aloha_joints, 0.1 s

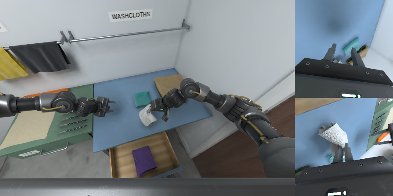R joints 57 26 -68 107 -65 -21 140, 484 -13 941, 13 59 -80, -26 80 54, 8. L joints 77 54 -109 117 -24 -34 18, 535 234 924, 55 -34 -76, 72 -27 64, 47. Torso joints 813. Base. Head 0 50. Camera 126 1 1504, 64 0 -77, 0 -100 0
[1.343, 0.934, -1.897, 2.044, -0.419, -0.585, 0.308, 0.43, 1.002, 0.447, -1.178, 1.861, -1.141, -0.371, 2.435, 0.08, 0.813, 0.000, 0.000, 0.000, 0.000, 0.878]

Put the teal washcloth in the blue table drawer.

[1.397, 0.787, -1.902, 1.939, -0.558, -0.550, 0.301, 0.43, 1.002, 0.447, -1.178, 1.863, -1.142, -0.372, 2.440, 0.04, 0.813, 0.000, 0.000, 0.000, 0.002, 0.878]
